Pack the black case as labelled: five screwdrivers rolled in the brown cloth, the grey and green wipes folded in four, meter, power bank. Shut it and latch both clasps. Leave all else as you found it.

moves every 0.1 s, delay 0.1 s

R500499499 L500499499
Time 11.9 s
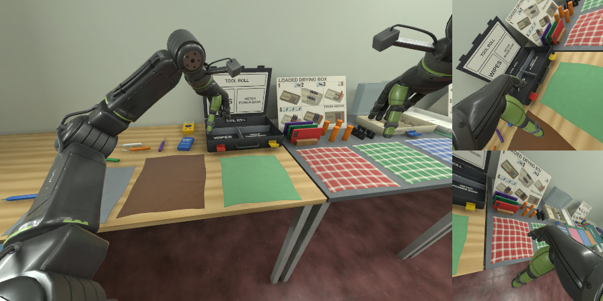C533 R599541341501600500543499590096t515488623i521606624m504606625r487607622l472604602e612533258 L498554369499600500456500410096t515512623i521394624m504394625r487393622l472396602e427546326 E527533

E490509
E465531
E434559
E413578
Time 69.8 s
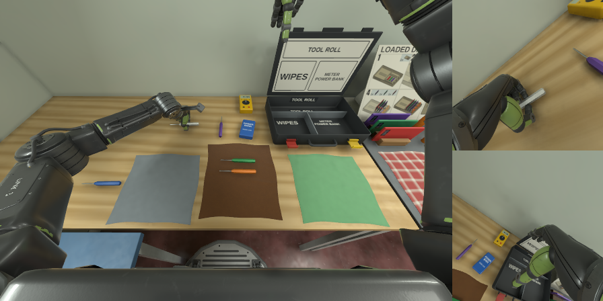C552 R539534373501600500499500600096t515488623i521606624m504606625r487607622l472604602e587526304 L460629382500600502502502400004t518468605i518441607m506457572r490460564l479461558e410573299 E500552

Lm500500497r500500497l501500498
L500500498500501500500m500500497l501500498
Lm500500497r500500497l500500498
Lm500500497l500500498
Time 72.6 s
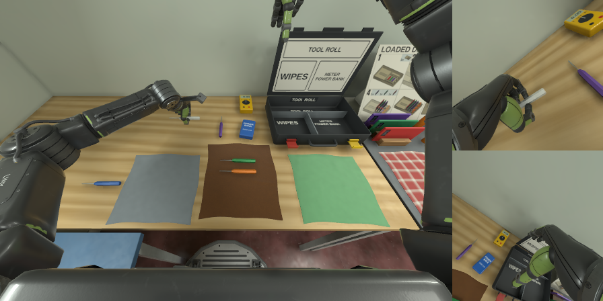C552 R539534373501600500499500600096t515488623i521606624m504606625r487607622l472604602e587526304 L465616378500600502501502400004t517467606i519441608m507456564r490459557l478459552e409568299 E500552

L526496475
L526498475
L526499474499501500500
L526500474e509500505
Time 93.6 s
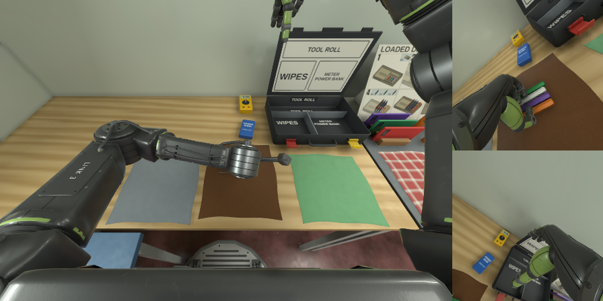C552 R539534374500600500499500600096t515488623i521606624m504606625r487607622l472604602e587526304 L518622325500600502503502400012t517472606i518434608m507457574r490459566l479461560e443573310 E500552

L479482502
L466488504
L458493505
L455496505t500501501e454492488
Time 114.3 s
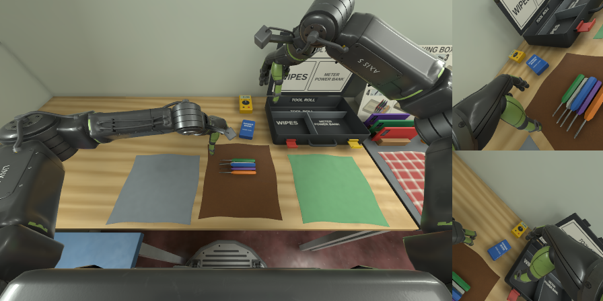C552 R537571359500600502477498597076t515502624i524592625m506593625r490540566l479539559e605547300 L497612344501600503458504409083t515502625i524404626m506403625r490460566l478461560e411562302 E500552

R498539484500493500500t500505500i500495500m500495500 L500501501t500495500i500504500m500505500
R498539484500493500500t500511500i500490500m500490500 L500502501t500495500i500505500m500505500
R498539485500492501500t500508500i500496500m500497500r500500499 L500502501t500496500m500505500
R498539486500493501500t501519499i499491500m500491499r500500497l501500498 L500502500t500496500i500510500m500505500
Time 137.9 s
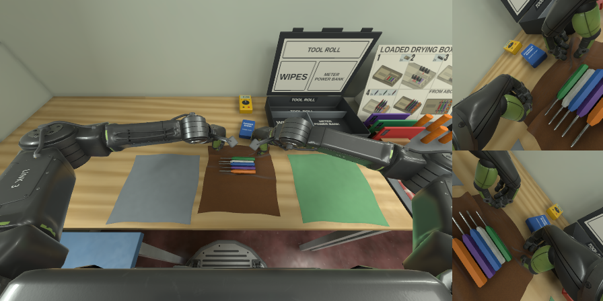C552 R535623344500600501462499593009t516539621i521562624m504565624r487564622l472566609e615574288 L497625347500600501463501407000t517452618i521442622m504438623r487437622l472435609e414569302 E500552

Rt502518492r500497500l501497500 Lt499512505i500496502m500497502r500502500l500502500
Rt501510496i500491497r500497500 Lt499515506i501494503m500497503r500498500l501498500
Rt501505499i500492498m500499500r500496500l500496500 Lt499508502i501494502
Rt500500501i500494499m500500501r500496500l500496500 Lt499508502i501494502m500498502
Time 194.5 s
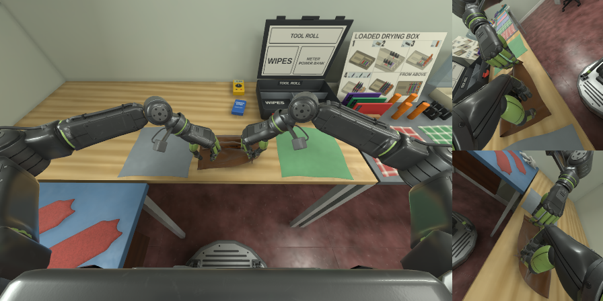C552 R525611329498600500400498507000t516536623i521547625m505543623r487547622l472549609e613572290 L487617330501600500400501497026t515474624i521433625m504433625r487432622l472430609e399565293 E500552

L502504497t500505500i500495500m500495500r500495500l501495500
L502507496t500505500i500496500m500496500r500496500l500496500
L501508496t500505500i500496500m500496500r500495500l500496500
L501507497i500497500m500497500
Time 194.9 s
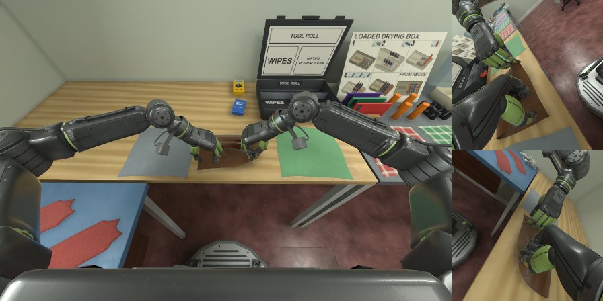C552 R525611329498600500400498507000t516536623i521547625m505543623r487547622l472549609e613572290 L488619329500600500400500497037t515479624i521427625m504427625r487426622l473424609e399566293 E500552

L500504498
L500501499
hold
hold
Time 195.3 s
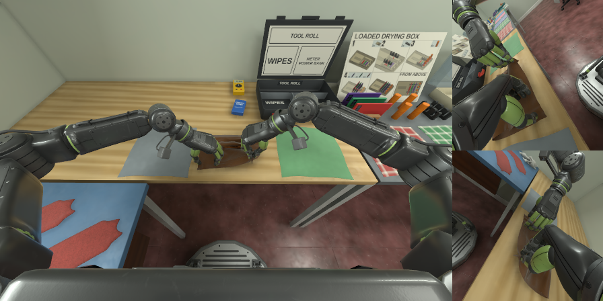C552 R525611329498600500400498507000t516536623i521547625m505543623r487547622l472549609e613572290 L488621328500600500400500497044t515483624i521424625m504424625r487423622l473422609e399567293 E500552

R495503498 L500503500
R491506497 L500507500
R491506497 L499507500
R494503498 L499505500
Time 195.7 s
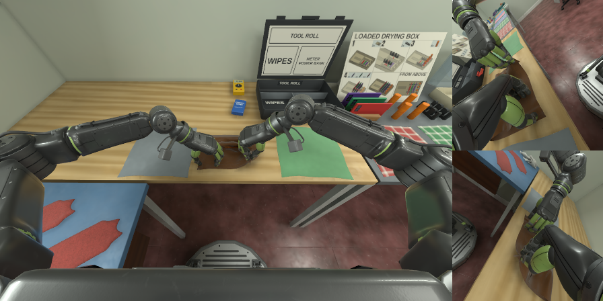C552 R523613329498600500400498507000t516536623i521547625m505543623r487547622l472549609e612573291 L488624328500600500400500497044t515483624i521424625m504424625r487423622l473422609e399568293 E500552

R497501498
R499500499
hold
hold
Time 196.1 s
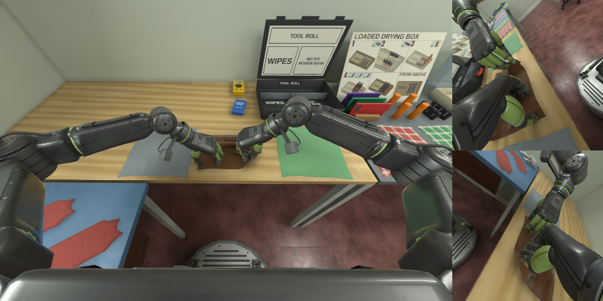C552 R522614329498600500400498507000t516536623i521547625m505543623r487547622l472549609e611574292 L488624329500600500400500497044t515483624i521424625m504424625r487423622l473422609e400568293 E500552

L499502499t500498500i500501500m500501500r500501500
Lt500495500i500505500m500505500r500505500l500504500
L499502499500500499500
Li500505500m500505500r500505500l500504500
Lt500496500i500505500m500505500r500505500l500504500
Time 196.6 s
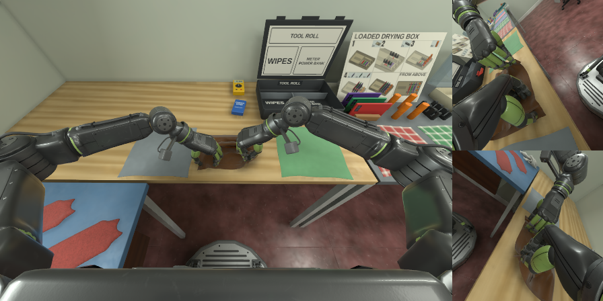C552 R522614329498600500400498507000t516536623i521547625m505543623r487547622l472549609e611574292 L487624329501600500400501496037t515481624i521428625m504428625r487427622l473425609e399568293 E500552

Lt500496500i500505500m500505500r500505500l500504500
Li500505500m500505500r500505500l500505500
Lt500495500i500505500m500505500r500505500l500505500
Li500505500m500505500r500505500l500505500
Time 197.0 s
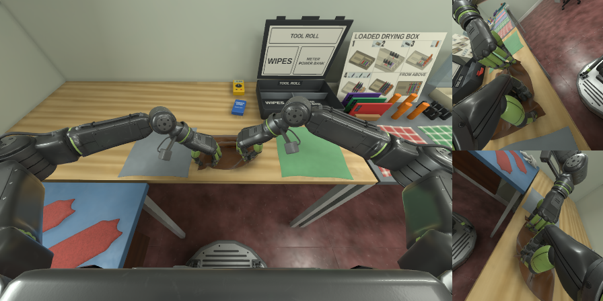C552 R522614329498600500400498507000t516536623i521547625m505543623r487547622l472549609e611574292 L487624329501600500400501496030t515479624i521434625m504434625r487433622l472430609e399568292 E500552

Lt500498500i500505500m500505500r500505500l500505500
Lt499500500i500506500m500505500r500505500l500505500
Li500506500m500505500r500505500l500506500
Li500506500m500505500r500505500l500506500
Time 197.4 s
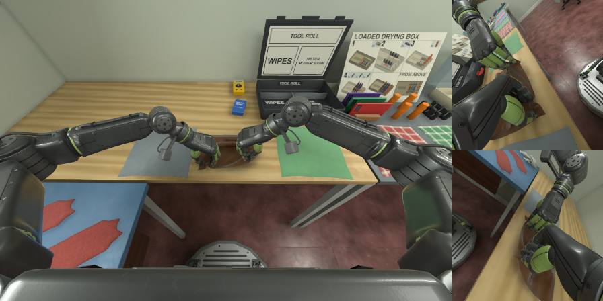C552 R522614329498600500400498507000t516536623i521547625m505543623r487547622l472549609e611574292 L487624329501600500400501496023t515478624i521440626m504440625r487439622l472436609e399568293 E500552

Li500506500m500505500r500506500l500506500
Li500506500m500505500r500506500l500506500
Li500507499m500505500r500506500l500506500
Li500507499m500505500r500506500l501506500
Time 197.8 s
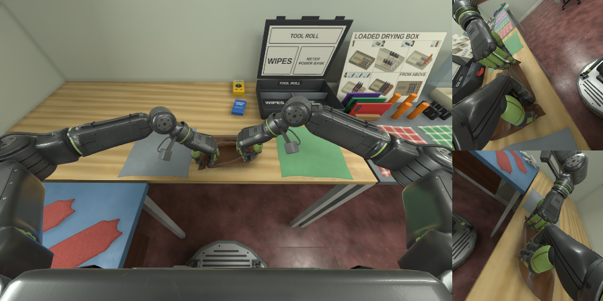C552 R522614329498600500400498507000t516536623i521547625m504543623r487547622l472549609e611574292 L488624329501600500400501496018t515479625i521446626m504446626r487446622l472444610e399568293 E500552

Li500506498m500506500r500506500l501506500
Lt500494500i500501500m500501500
Lt501478496i499508497m500504498
Lt503463487i498514493m501508495
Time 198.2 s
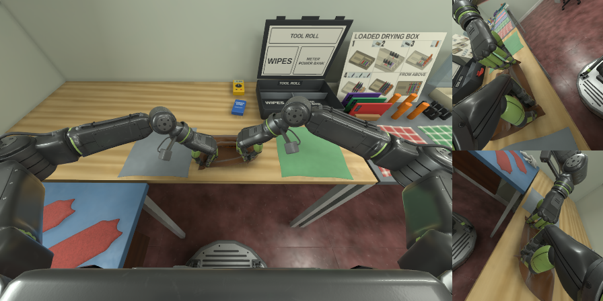C552 R522614329498600500400498507000t516536623i521547625m504543623r487547622l472549609e611574292 L488624329501600500400501496009t515477625i521454624m504451626r487453622l473450610e399568293 E500552

Lt505457480i497521488m501512493
Lm501510495
Lm500509496
Lt505463481
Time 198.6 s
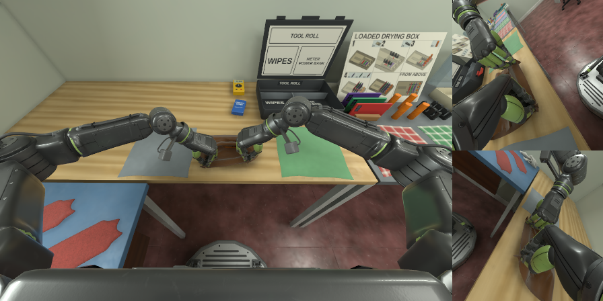C552 R522614329498600500400498507000t516536623i521547625m504543623r487547622l472549609e611574292 L488624329501600500400501496000t515466623i521454624m504456623r487453622l473451610e399569292 E500552

Lt506462481
hold
hold
R500498499 L500498499
R500496500 L500493500
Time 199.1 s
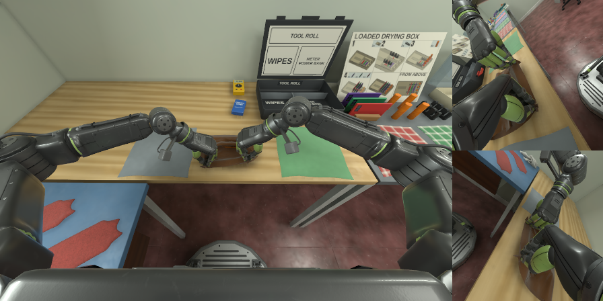C552 R522614329498600500400498507000t516536623i521547625m504543623r487547622l472549609e611574292 L488624329501600500400501496000t515465623i521453625m505456624r487453622l473451610e399569292 E500552

R501494501 L500488502
R501493502 L499485504t505463480
R500492503 L500484505
R500492504 L500484506
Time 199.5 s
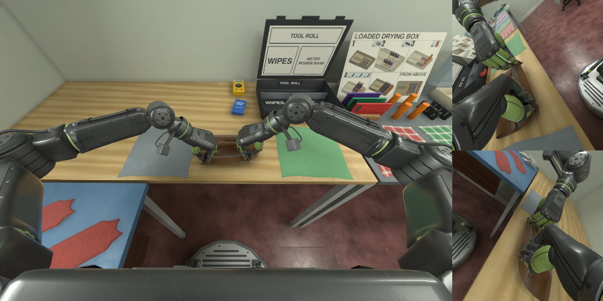C552 R522612330498600500400498507000t516536623i521547625m504543623r487547622l472549609e611573292 L487619330501600500400501496000t515464623i521453625m505456624r487453622l473451610e399567293 E500552

R500491506 L500485507
R500490508 L500485508e504491505
R500490509 L500486509
R500491511 L500488510
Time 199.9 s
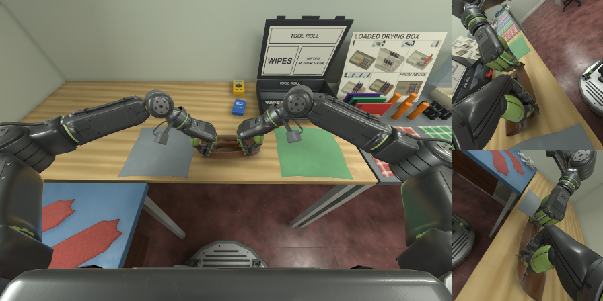C552 R522608333498600500400498507000t516536623i521547625m504543623r487547622l472549609e610572293 L487613334501600500400501497000t515464623i521453625m505456624r487453622l473451610e400564294 E500552

R500492511 L500489511
R500492512 L500490512
R501492514 L500491513
R501493514 L500493513
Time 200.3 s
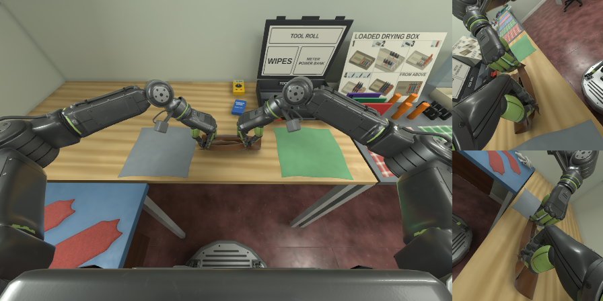C552 R522605338498600500400498507000t516536623i521547625m504543623r487547622l472549609e607570296 L487609339501600500400501496000t515464623i521453625m505456624r487453622l473451610e403562296 E500552

R500495514 L500494513501500500500
R500496514 L500495513
R500497514e492495507 L500496513
R500498515 L501498513
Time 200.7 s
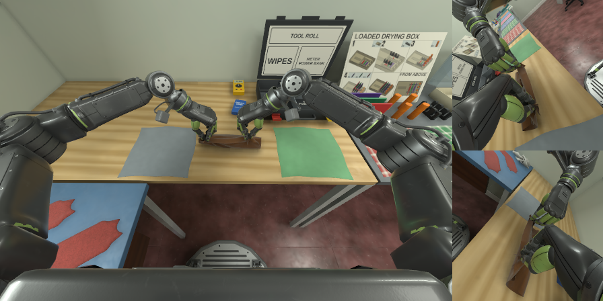C552 R522603345498600500400498507000t516536623i521547625m504543623r487547622l472549609e604569298 L487607346501600500400501496000t515464623i521453625m505456624r487453622l473451610e406562299 E500552

R500499515 L500499513
R500500515 L500500513
R500501515 L500501513
R500502514 L500502512
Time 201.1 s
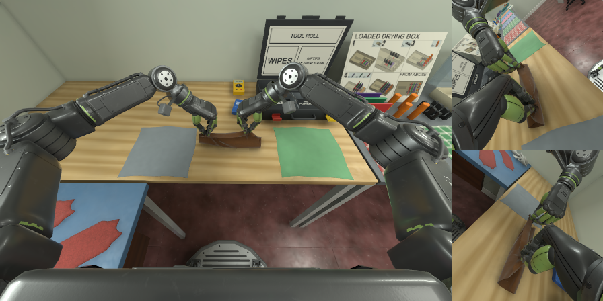C552 R522603352498600500400498507000t516536623i521547625m504543623r487547622l472549609e600568301 L487607352501600500400501496000t515464623i521453625m505456624r487453622l473451610e410562301 E500552

R501503514 L500503512e510499506
R500505513 L500504512
R500506513 L500504512
R500507513 L500506511
